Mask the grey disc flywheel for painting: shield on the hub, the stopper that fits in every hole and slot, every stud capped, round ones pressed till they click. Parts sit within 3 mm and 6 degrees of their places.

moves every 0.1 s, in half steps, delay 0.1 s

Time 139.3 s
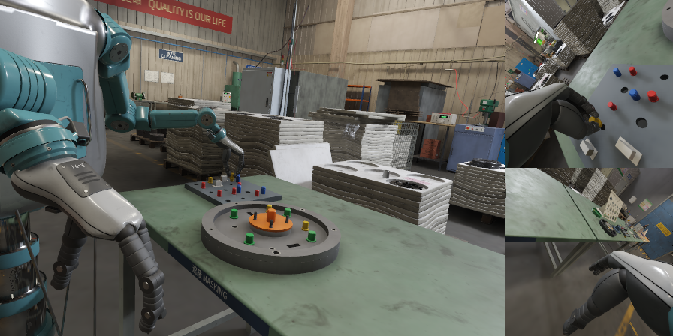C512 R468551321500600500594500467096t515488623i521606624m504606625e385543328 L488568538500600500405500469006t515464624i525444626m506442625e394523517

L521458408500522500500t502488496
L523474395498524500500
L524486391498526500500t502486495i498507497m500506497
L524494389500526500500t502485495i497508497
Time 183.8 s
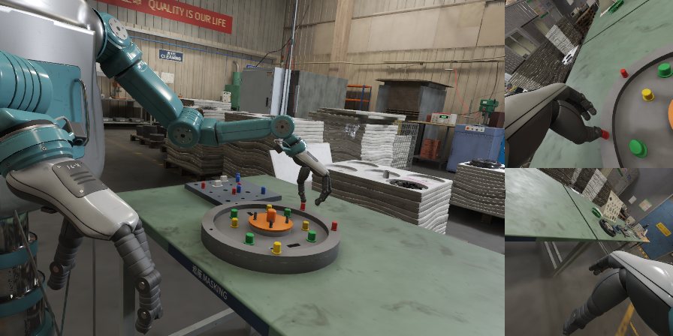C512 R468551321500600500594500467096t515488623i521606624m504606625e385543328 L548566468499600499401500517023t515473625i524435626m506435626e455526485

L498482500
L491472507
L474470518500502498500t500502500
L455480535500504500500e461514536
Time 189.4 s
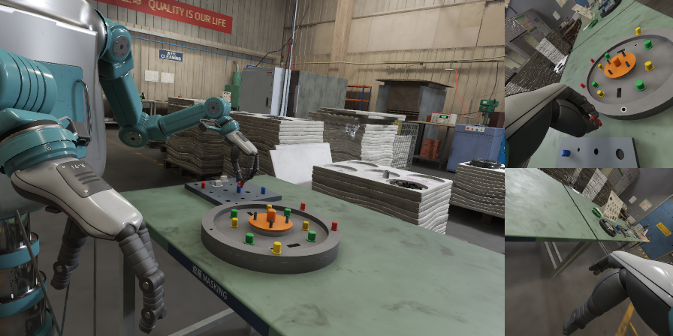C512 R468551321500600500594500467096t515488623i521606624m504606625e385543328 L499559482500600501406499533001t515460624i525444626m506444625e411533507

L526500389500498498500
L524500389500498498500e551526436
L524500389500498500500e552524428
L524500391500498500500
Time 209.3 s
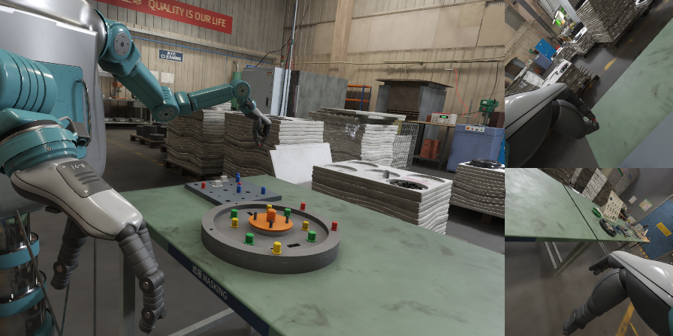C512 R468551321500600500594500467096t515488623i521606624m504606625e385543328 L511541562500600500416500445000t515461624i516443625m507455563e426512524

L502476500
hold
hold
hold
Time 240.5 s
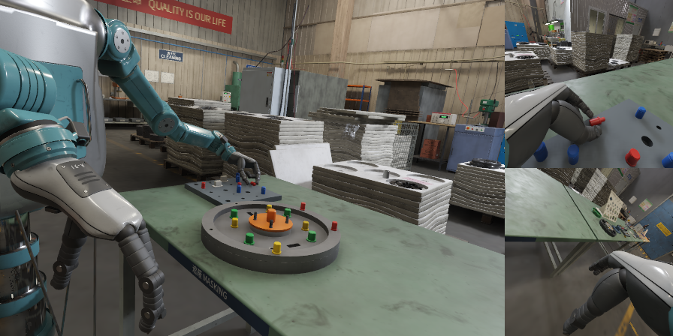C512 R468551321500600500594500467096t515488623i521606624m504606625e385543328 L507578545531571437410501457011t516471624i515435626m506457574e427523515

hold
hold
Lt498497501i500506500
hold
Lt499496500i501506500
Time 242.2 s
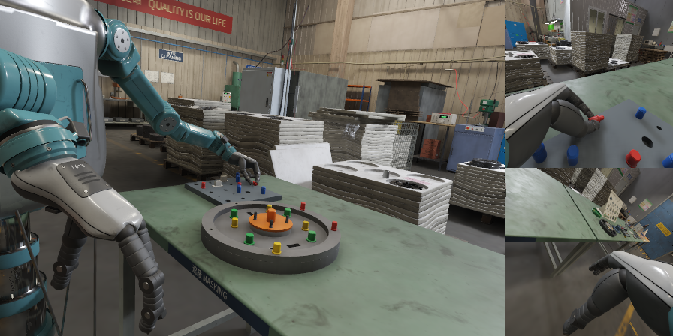C512 R468551321500600500594500467096t515488623i521606624m504606625e385543328 L508578546531571436410500457000t517461624i515438625m506456572e428522515

Lm500500497
Lm500500497
hold
L498502498m500500497
L498498498
L498488498
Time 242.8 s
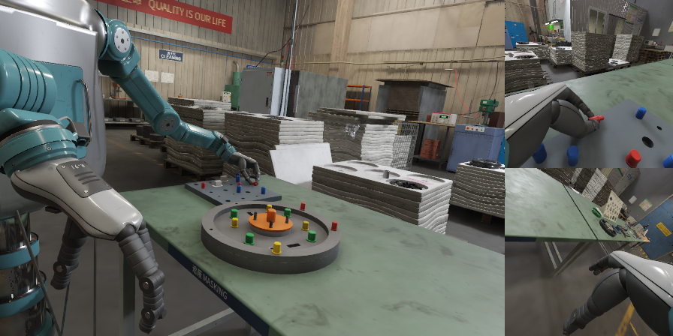C512 R468551321500600500594500467096t515488623i521606624m504606625e385543328 L508578546531571436410500457000t517461623i515438625m506456568e428522515

L498472498m500500497
L500460498504502501500t500494498i501510497
L505458493511502504500t501496499i501506499
L510464484518504509500t501496499i501505499m500499500
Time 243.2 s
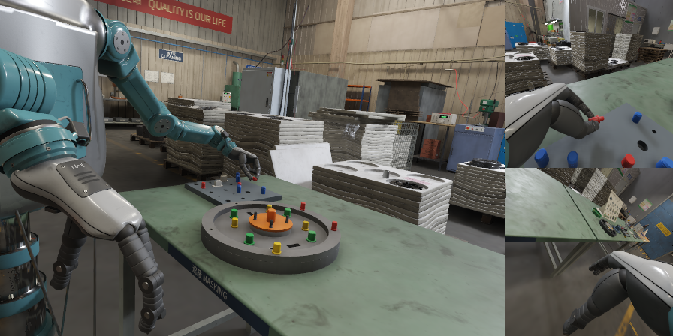C512 R468551321500600500594500467096t515488623i521606624m504606625e385543328 L507572545529572438409500458000t516462624i516439625m506456564e424524515

L512472474524504511500t501494499i501506499
L516478469528504512500t501493498i501507498
L517484465528506512500t501492498i501508498m500500499
L519488465528506512500t501491497i501509497e487492510
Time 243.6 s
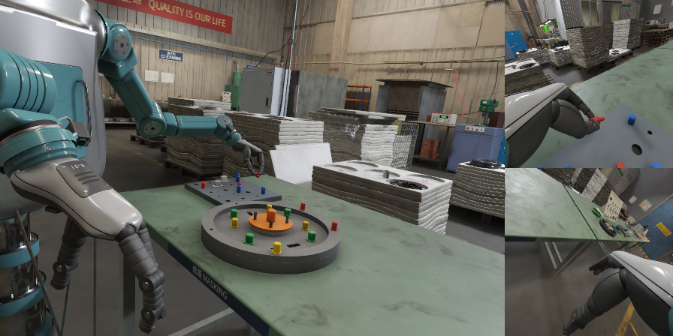C512 R468551321500600500594500467096t515488623i521606624m504606625e385543328 L510567540521584451408500460000t516462624i516439625m506455565e418525516

L519492465528504510500t501490497i501510497e491490509
L519494463530504510500
L519496463530506512500m500499499
L519498463528506512500t501491497i501509497
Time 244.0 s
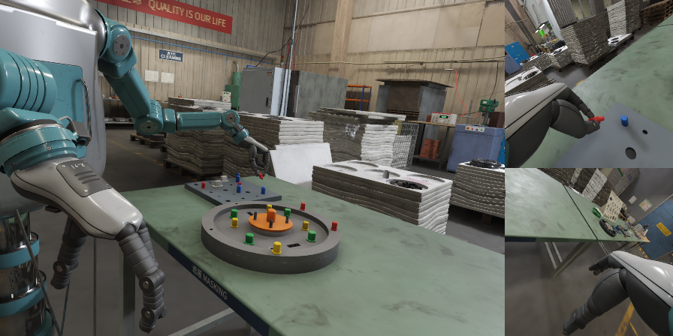C512 R468551321500600500594500467096t515488623i521606624m504606625e385543328 L513566533513594469407501463000t516462624i515439625m506455564e416523517

L519500463528506512500t502490497i502510497
L519500463530506510500
L519500463530506510500t501491497i501509497
L519498463530504510500t501495498i500506498
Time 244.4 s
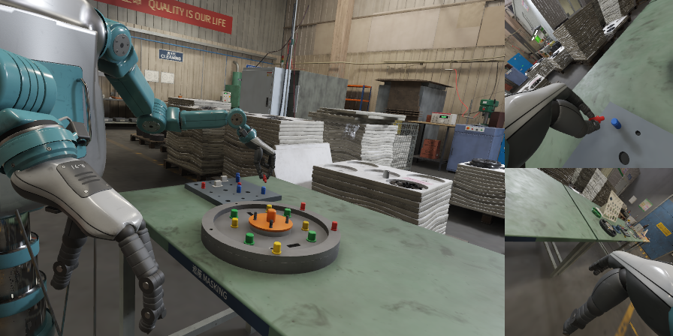C512 R468551321500600500594500467096t515488623i521606624m504606625e385543328 L517566526504599489405500468000t517462624i516439625m506454563e419522518

L519500463530504510500t501496499i500504499m500501501
L519500463530506510500m500501502
L519500463530506510500m500501503
L519500463532504509500
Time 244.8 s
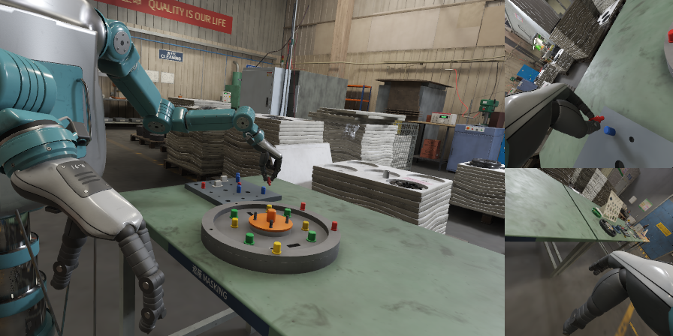C512 R468551321500600500594500467096t515488623i521606624m504606625e385543328 L521566519497599511404500471000t517462625i515439625m506455564e426522516

L519502463532504509500
L516502461529506508500
L516502461529506508500
L517502463529506508500
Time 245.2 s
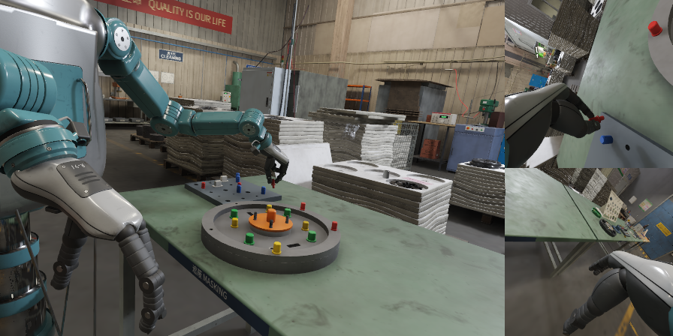C512 R468551321500600500594500467096t515488623i521606624m504606625e385543328 L524566512492594533403500474000t517462625i515439626m506456566e434522512

L519502463529504508500
L517506463531504507500
L517506463531506507500
L517510463531506507500
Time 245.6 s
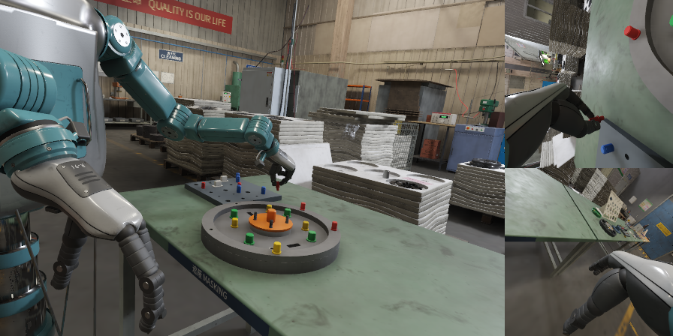C512 R468551321500600500594500467096t515488623i521606624m504606625e385543328 L528566506488584553403500477000t517462625i515439626m506456566e442524505

L517512463531506507500
L515518465529504506500
L514528470525504504500
L511536476519504503500
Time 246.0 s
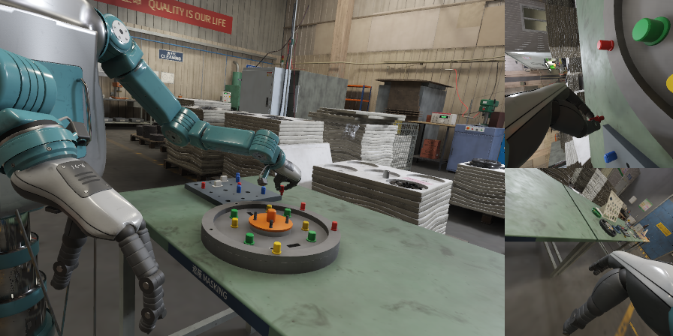C512 R468551321500600500594500467096t515488623i521606624m504606625e385543328 L531569499486570570402500481000t517462625i515439626m506456566e448527495

L506540487
L501532496
L500516500
hold
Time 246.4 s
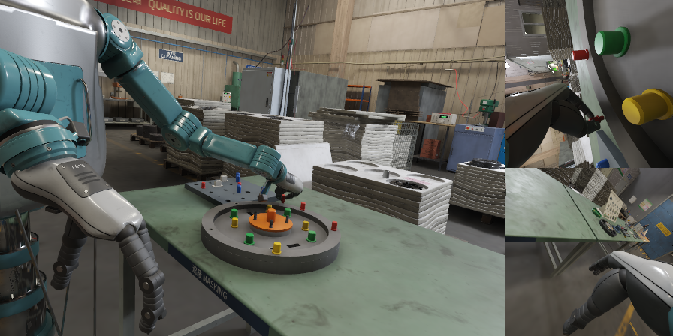C512 R468551321500600500594500467096t515488623i521606624m504606625e385543328 L532576497487565575402500482000t517462625i515439626m506456566e451528488

hold
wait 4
L502506500
L502510498
L502510498
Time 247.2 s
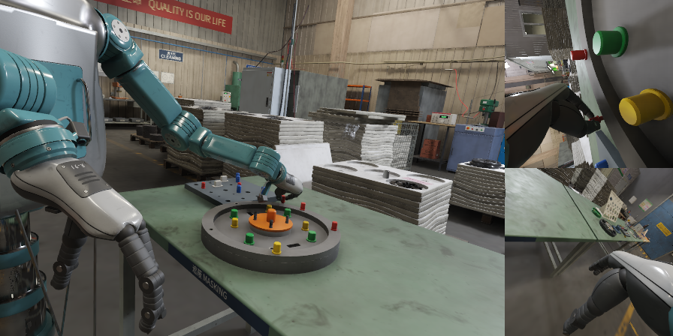C512 R468551321500600500594500467096t515488623i521606624m504606625e385543328 L532576497487565575402500482000t517462625i515439626m506456566e450529488

L500508500
L500508500
L500508500
hold
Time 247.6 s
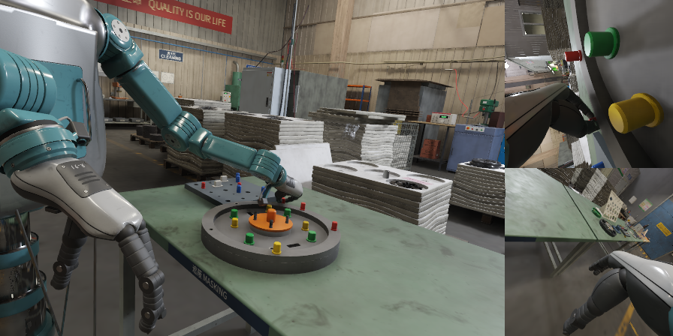C512 R468551321500600500594500467096t515488623i521606624m504606625e385543328 L532578497487565575402500482000t517462625i515439626m506456566e451529487

hold
hold
Lt500498499i500502499
Lt501500500i500501500
L500500500t500501500i500499500
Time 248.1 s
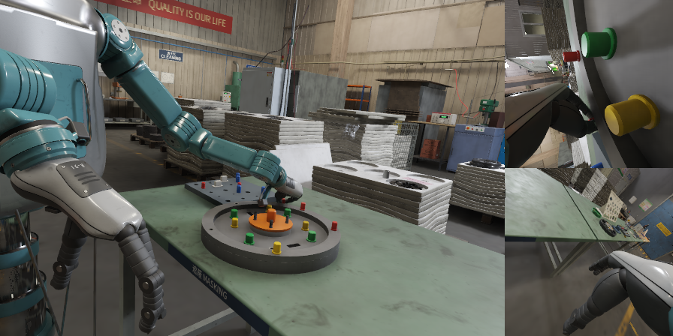C512 R468551321500600500594500467096t515488623i521606624m504606625e385543328 L532578497487565575402500482000t517462625i515439626m506456566e451529487

Lt500502500i500498500
Lt500503500i500498500
Lt500503500i500497500
Lt499510500i499492500m500500502
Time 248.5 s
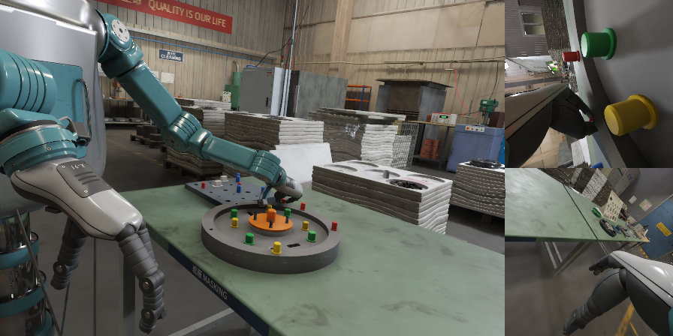C512 R468551321500600500594500467096t515488623i521606624m504606625e385543328 L532578497487565574402500482003t517464625i515437626m506456566e451529487

Lt499511500i500493500m500499504
Lt499509500i500496500
Lt499504500m500499503
Lm500500502
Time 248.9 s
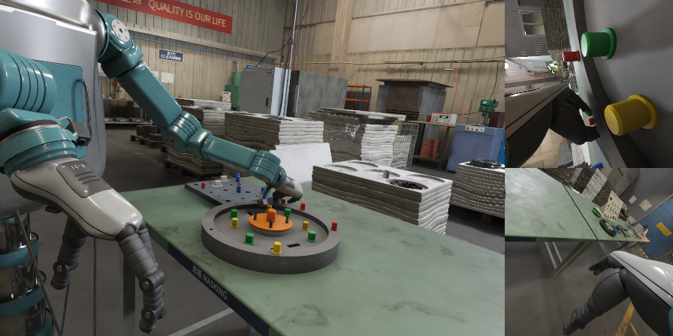C512 R468551321500600500594500467096t515488623i521606624m504606625e385543328 L532578497487565574402500482017t516475625i515430626m506455569e451529487

Lm500500502
Lm500500502
hold
L499494496
L500486490m500501501
L503476481
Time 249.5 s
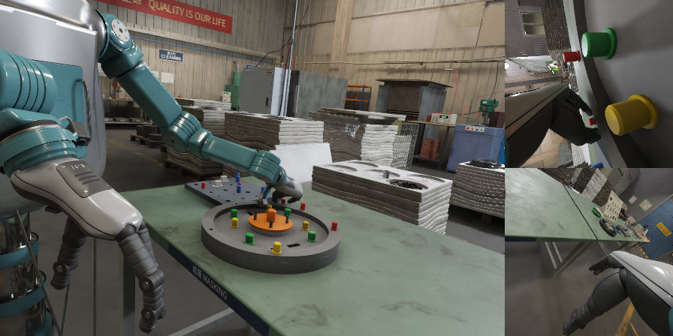C512 R468551321500600500594500467096t515488623i521606624m504606625e385543328 L532578496487565575402500482019t515476625i515430626m506455572e451529487

L504464475m500501501
L504450475m500501501
L503438479m500500501
L502446486m500500501
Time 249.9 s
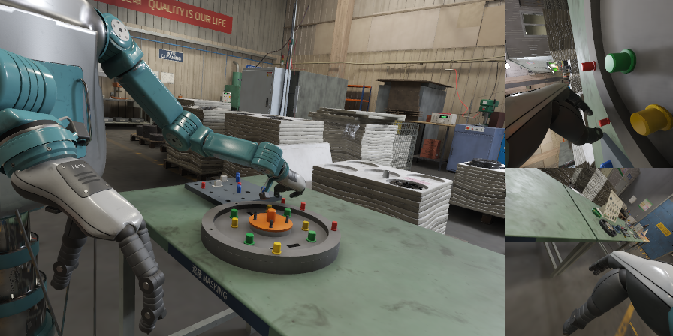C512 R468551321500600500594500467096t515488623i521606624m504606625e385543328 L533571492487565574402500482018t515476625i515430626m506456573e452528486

L501472494
hold
hold
L500500500
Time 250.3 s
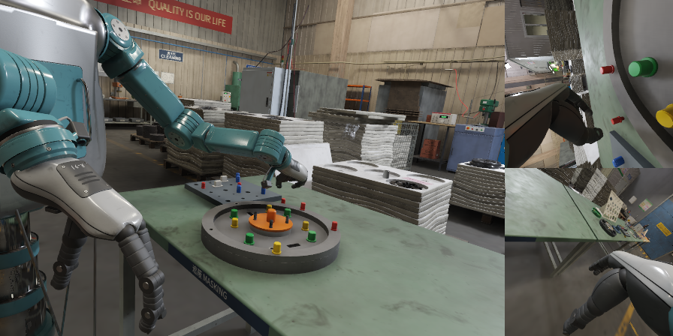C512 R468551321500600500594500467096t515488623i521606624m504606625e385543328 L533564490487565574402500482018t515476625i515430626m506456574e453527487

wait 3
Lt500501500i500499500m500500501
Lt499509501i501490502m499499512
Lt499521502i503478502m498489533
Lt500531499i506473500m498461547
Lt501528497i506475497m501441538
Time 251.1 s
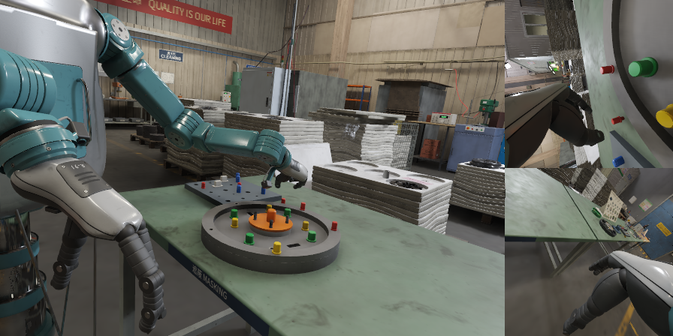C512 R468551321500600500594500467096t515488623i521606624m504606625e385543328 L533564490487565575402500482032t515484626i516419628m506456588e453527486

Li506485497m502453518
Lt500508498m502471503
Lm501489499
hold
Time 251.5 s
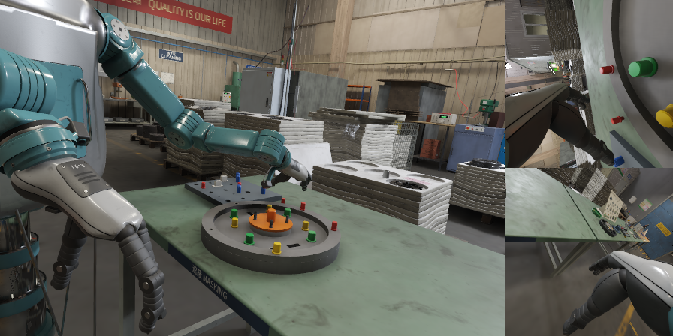C512 R468551321500600500594500467096t515488623i521606624m504606625e385543328 L533564490487565575402500482096t515511623i523395625m506399626e453527486

L501500506494502499500t500495501i500508501m500507499
L500498512485504496500t500490501i500514501m500512500
L497498519475504496500t500488501i500514501m500512500
L497500521469506497500t500487500i500511500m500512500e479492548
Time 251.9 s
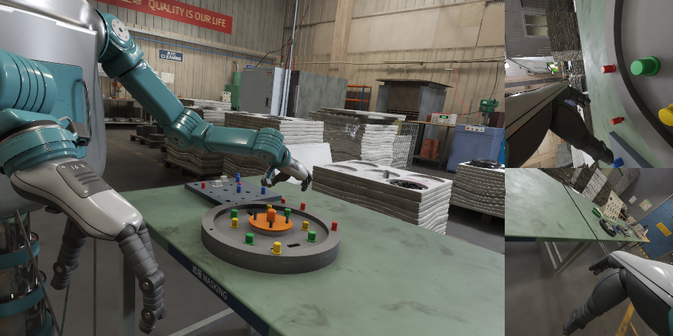C512 R468551321500600500594500467096t515488623i521606624m504606625e385543328 L533564491488569572401500484090t515507624i524403626m506401625e452527489

L499502520469506497500t500488500i500511500m500512500
L499502520469506495500t500488500i500511500m500512500
L497504521467506495500t500487500i500511500m500512500
L497506519467506497500t500489500i500512500m500512500
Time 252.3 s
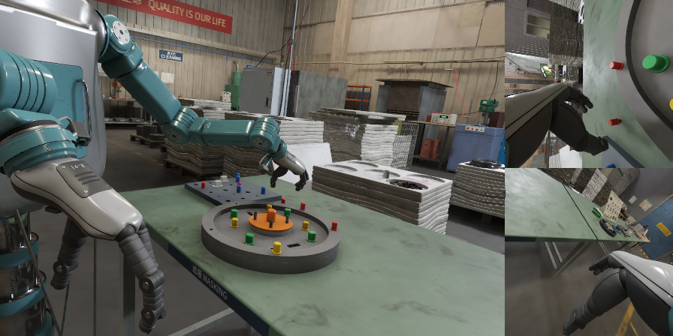C512 R468551321500600500594500467096t515488623i521606624m504606625e385543328 L533565495493583555401500488060t515492624i524417626m506416625e447526498

L498508516467506499500t500490500i500512500m500512500
L500510514467508499500t500491500i500508500m500511500
L498514514467508497500t500490500i500506500m500505500
L498514512467506497500t500501500i500502500m500501500
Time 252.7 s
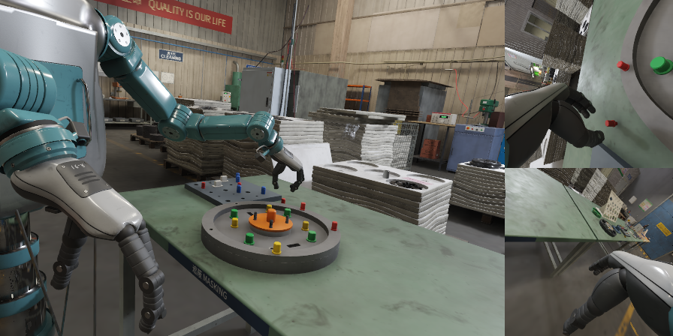C512 R468551321500600500594500467096t515488623i521606624m504606625e385543328 L533567497497594535400500493034t515479624i524431626m506431625e442524505

L500514510467506499500t500497499i500505499m500503499
L499516508467506499500t500498500i500501500m500502500
L499518508472506500500t500498500i500501500m500501500
L499520506478504499500t500495499i499502499m500501499
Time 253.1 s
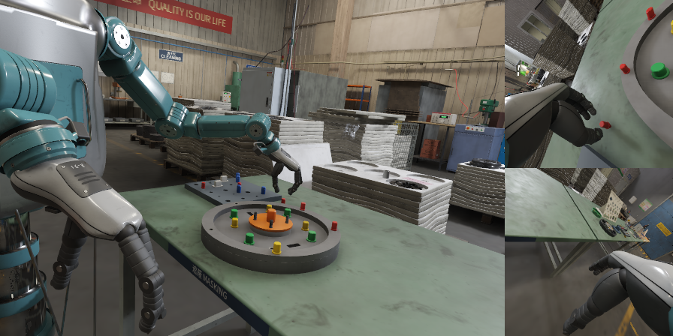C512 R468551321500600500594500467096t515488623i521606624m504606625e385543328 L533570498500599512400500497025t515475624i524435625m506434625e438523509

L501516504486502498500t500498500i500499500m500501500
Lt500498500i500501500
L500502500498500500500t500496499i500502500m500502500
Lt500491498i499505499m500504499
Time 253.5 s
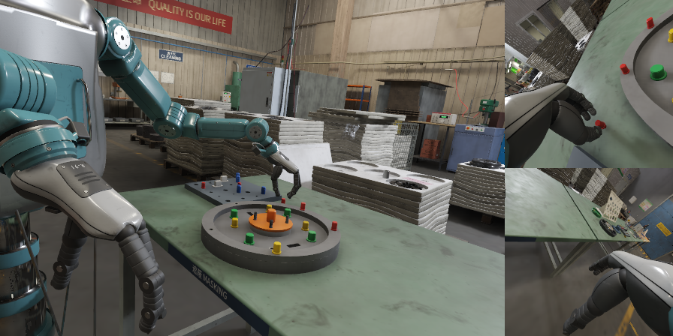C512 R468551321500600500594500467096t515488623i521606624m504606625e385543328 L533573499501600500400501499022t515472624i524435625m506435625e437524509

Lt500500501i500499500m500499500
hold
Lm500497501
Lt500502500
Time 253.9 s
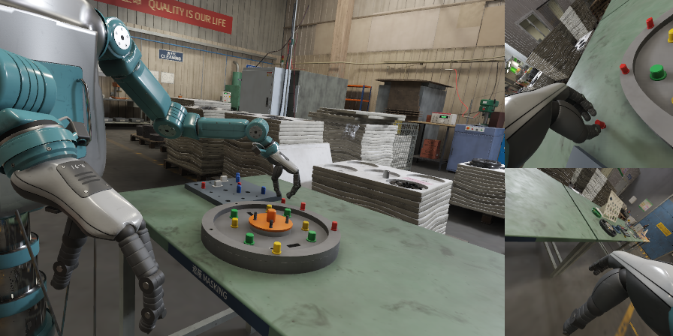C512 R468551321500600500594500467096t515488623i521606624m504606625e385543328 L533573499500600500400500499019t515470624i523436625m506436625e437524509

hold
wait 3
L500508500
L500516500
L500522498
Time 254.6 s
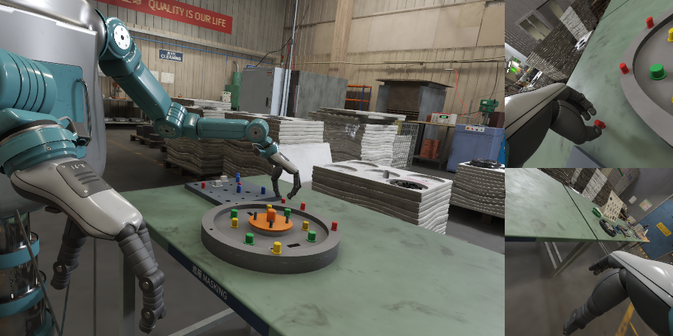C512 R468551321500600500594500467096t515488623i521606624m504606625e385543328 L533574499500600500400500499022t515472624i524435625m506435625e437524509

L500520498
L500512500
hold
hold
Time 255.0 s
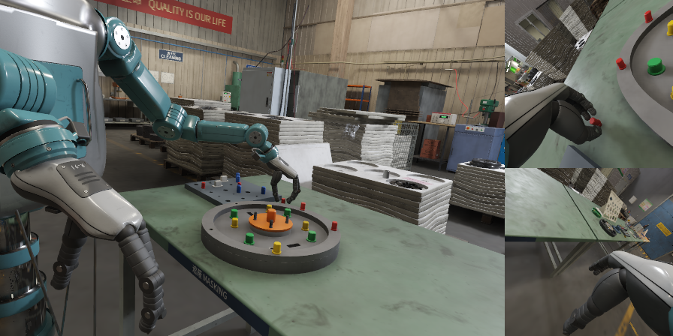C512 R468551321500600500594500467096t515488623i521606624m504606625e385543328 L533577499500600500400500499022t515472624i524435625m506435625e437525508

hold
Lt500495500i500504500m500505500
hold
Lt500495500i500504500m500505500
Lt500496500i500504500m500505500
Lt500496500i500504500m500505500
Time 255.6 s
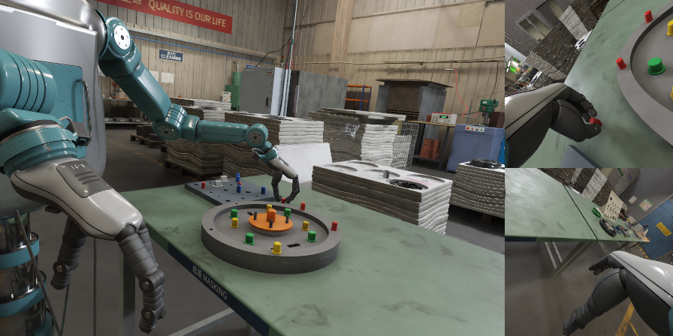C512 R468551321500600500594500467096t515488623i521606624m504606625e385543328 L533577499500600500400500499013t515467624i524439625m506439625e437525508

Lt500496500i500505500m500505500
Lt500498500i500505500m500506500
Lt500498499i500501499m500502499
Lt501491497i499503499m500503498
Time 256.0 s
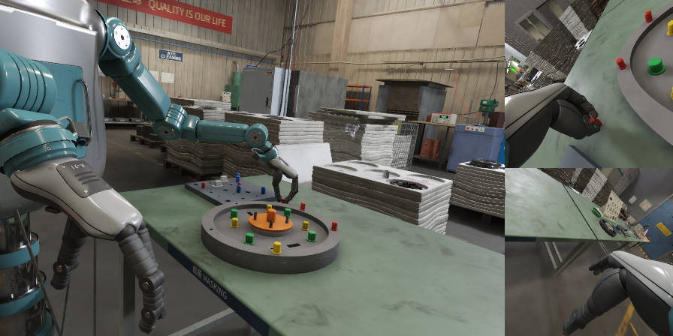C512 R468551321500600500594500467096t515488623i521606624m504606625e385543328 L533577499500600500400500499007t515465625i524443626m506444626e437525508

Lt501484495i499505498m499504497
L500492500t501484494i498507497m499506496
L500478500t501485495i498509497m499507497
L499460496500502500500m500507497
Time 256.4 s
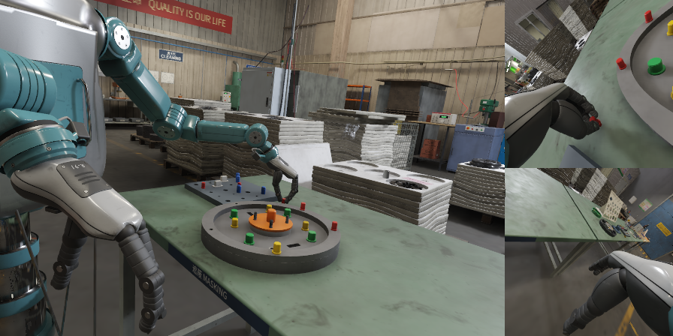C512 R468551321500600500594500467096t515488623i521606624m504606625e385543328 L533577499500600500400500499003t515462624i524442626m506445625e437525508

L499446490
L494438473500504500500
L487436443500508500500
L484444418500510500500
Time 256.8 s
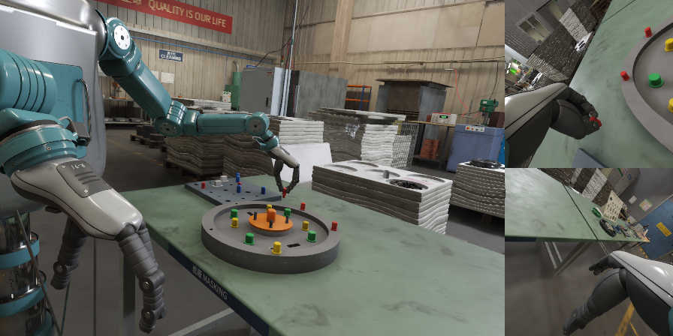C512 R468551322500600500594500467096t515488623i521606624m504606625e385543328 L532566496500600500400500501003t515462624i524443626m506445625e437522511

L481458402500510500500
L480472392500510502500
L479484388498512502500
L479490388498512500500
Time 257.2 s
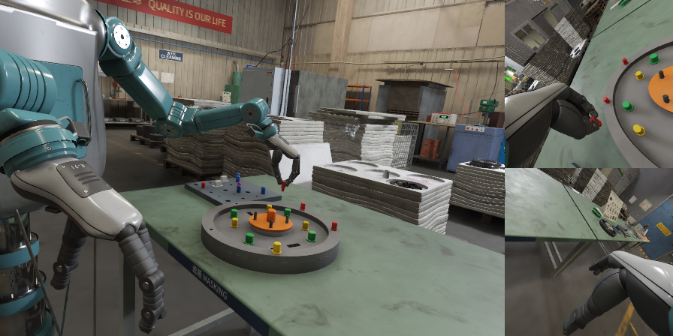C512 R468551321500600500594500467096t515488623i521606624m504606625e385543328 L528557477500600501400500508003t515462624i524443626m506445625e439524508

L477496388500510500500
L477500388500510500500
L477500388498512500500
L477500388498512500500
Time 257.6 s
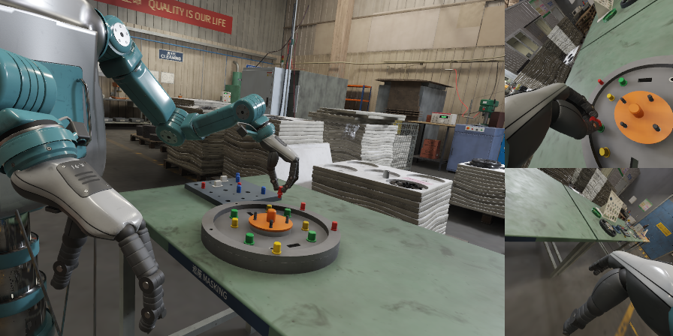C512 R468551321500600500594500467096t515488623i521606624m504606625e385543328 L524556454500600501401500516003t515462624i524443626m506445625e443528498

L477500388500512500500
L479502388500510500500
L479504388500510500500
L482516395498510500500
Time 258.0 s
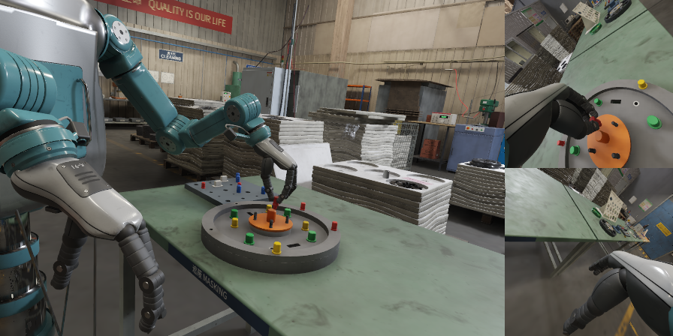C512 R468551321500600500594500467096t515488623i521606624m504606625e385543328 L519556430500600500403500524003t515462624i524443626m506445625e447532485

L486532409
L494542434500504500500
L503540467
L507530493t502486495i498510496m500506497
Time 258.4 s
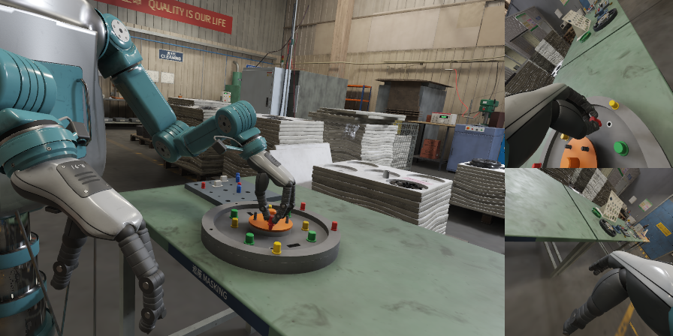C512 R468551321500600500594500467096t515488623i521606624m504606625e385543328 L517562412500600500404500528003t515462624i524443626m506445625e449535472

L504516501
hold
L500500500
hold
